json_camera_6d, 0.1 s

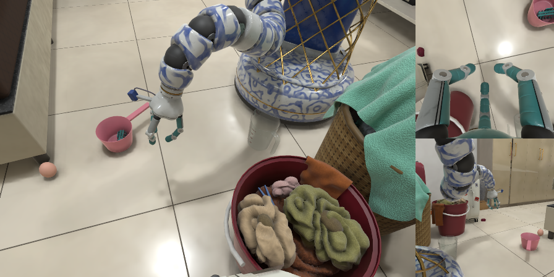R -144 -9 712, -33 73 61, 42 -46 78, 40, tips 0 -28 147, 24 14 147, -24 14 147. Camera 851, 4 -63 -77
{"arm": {"position": [-0.144, -0.009, 0.712], "rotation": [-0.847, -0.508, 0.154, 0.419, -0.463, 0.781], "gripper": 0.040, "thumb": [0.000, -0.028, 0.147], "index": [0.024, 0.014, 0.147], "middle": [-0.024, 0.014, 0.147]}}

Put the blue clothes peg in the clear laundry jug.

{"arm": {"position": [-0.101, 0.005, 0.677], "rotation": [-0.779, -0.525, 0.341, 0.566, -0.358, 0.742], "gripper": 0.041, "thumb": [0.000, -0.029, 0.147], "index": [0.025, 0.014, 0.147], "middle": [-0.025, 0.014, 0.147]}}
